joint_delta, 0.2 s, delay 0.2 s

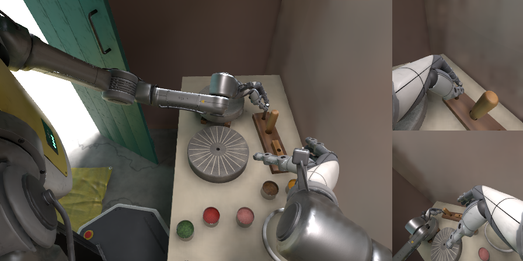R joints -4 56 15 121 -103 57 -117, 505 -297 1094, 21 82 -53, 93 -34 -16, 104, tips 9 -10 133, 25 112 135, 7 113 135, -11 113 131. L joints 39 6 -44 62 -8 -44 107, 785 -38 837, 33 -58 -74, -87 -49 0, 0, tips 17 -39 134, 17 -62 135, 7 -47 73, -11 -44 65. Torso joints 789. Base. Camera 209 -418 1504, 34 52 -78, 81 -58 -4

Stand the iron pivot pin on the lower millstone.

R499500500500500500500500 L507519497563528446487500t501489497i502510497m500500495r500498496 B500500500
